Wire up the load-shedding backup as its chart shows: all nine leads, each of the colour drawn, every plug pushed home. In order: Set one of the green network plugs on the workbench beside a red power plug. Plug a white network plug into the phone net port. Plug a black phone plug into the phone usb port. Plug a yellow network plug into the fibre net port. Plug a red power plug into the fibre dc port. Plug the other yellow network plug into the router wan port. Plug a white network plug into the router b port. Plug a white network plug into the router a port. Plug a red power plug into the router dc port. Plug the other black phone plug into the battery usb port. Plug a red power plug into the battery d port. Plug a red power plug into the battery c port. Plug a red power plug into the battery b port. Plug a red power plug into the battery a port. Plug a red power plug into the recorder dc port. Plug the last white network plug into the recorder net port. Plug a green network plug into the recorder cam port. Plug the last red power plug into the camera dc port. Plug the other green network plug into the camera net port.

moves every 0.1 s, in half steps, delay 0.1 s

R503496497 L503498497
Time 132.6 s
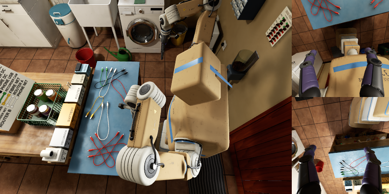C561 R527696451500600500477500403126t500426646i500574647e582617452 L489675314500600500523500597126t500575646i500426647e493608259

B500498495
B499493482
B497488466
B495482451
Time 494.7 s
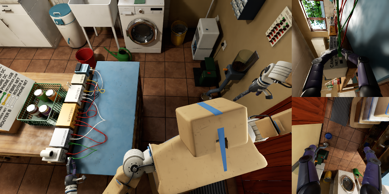C561 R645702358500600500403500476126t500426646i500574647e672624310 L375755278475513596507599489005t500509645i500488646e443706214

L501496498t500489495i500520491
Lt500490496i500518492
hold
L498498499500502500500
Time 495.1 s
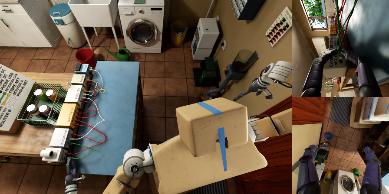C561 R645702358500600500403500476126t500426646i500574647e672624310 L375755278474512596508599489006t500510646i500487646e443706214

L493500496504504498500
L490500496507504498500
L489498498506504500500
L489498501502502501500
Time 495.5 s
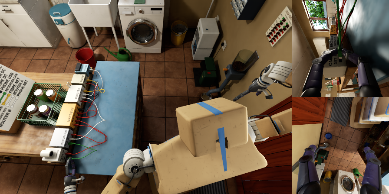C561 R645702358500600500403500476126t500426646i500574647e672624310 L373755277476510597508599492006t500511646i500487646e441709217

L490498502500500503500
L492500501500500503500
L493500499499500504500
L492498501
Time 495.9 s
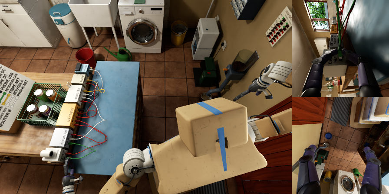C561 R645702358500600500403500476126t500426646i500574647e672624310 L371756277477509597507600493006t500511646i500487646e439710220

L493498502500500503500
L494498500500500503500
L496498499500500503500
L496498499500500503500
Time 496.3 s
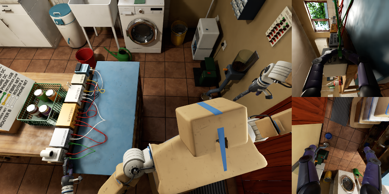C561 R645702358500600500403500476126t500426646i500574647e672624310 L369756278477508597504600493006t500511646i500487646e437711222

L496498499499500504500
L494498500496500505500t500488494i500519491
L493498502496500505500t500485493i500523489
L493498502500498503500t500483491i500526486
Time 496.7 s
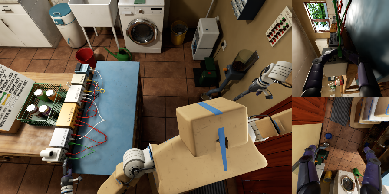C561 R645702358500600500403500476126t500426646i500574647e672624310 L368756277477508597502600492006t500511646i500487646e436711224

L492498501t500481490i500529484
L492498501t500478488i500532481
L492498501499500502500t500476486i500535478
L490496502496500502500
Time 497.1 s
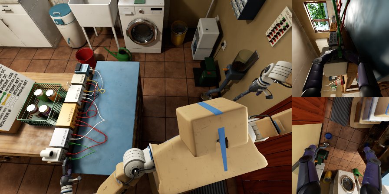C561 R646702358500600500403500476126t500426646i500574647e672624310 L367756278476508597501600492006t500510646i500488646e436711225

L490496502494500500500t500477487i500535479
L489496504494500500500
L487498502
L485498502502498501500
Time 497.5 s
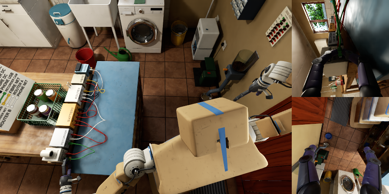C561 R646702358500600500403500476126t500426646i500574647e672624310 L367756278477511597500599489005t500510645i500488646e435710225

L485496502504498501500e483502525
L499498502498500499500e502498494
L502498501497500500500
hold
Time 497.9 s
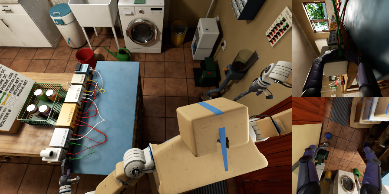C561 R646702358500600500403500476126t500426646i500574647e672624310 L366756278477510597500599490005t500510645i500488646e434710226

hold
hold
hold
L499496502t500480490i500529484
L497496500t500486493i500521490
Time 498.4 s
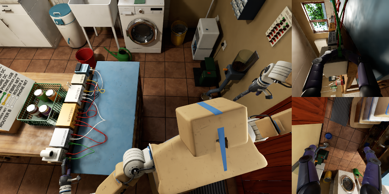C561 R645702358500600500403500476126t500426646i500574647e672624310 L366756278477510597500599489005t500510645i500488646e434710225

L497496500t500488495i500518492
Lt500490496i500515494
L499496502498500499500t500496498i500506498
L502496501495500496500t500501500i500499500
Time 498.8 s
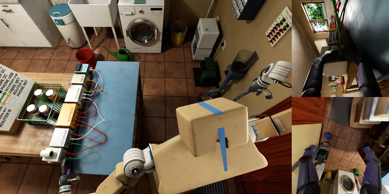C561 R646702358500600500403500476126t500426646i500574647e672624310 L366756278477511597500599489007t500511646i500488646e434710225

L503494500491500495500t500502500i500497500
L503492497488500495500t500503500i500497500
L504492490487500497500
L506492481486500498500t500501499i500499500
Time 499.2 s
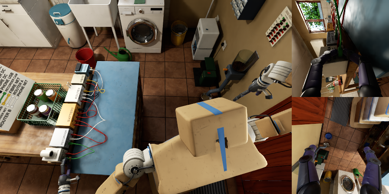C561 R645702358500600500403500476126t500426646i500574647e672624310 L366756277477518596504598482013t500515646i500485646e435707222

L512486474477502501500t500502500
L517482472469502502500t500502500
L518476479468502504500i500499500
L515474489468502506500t500501500
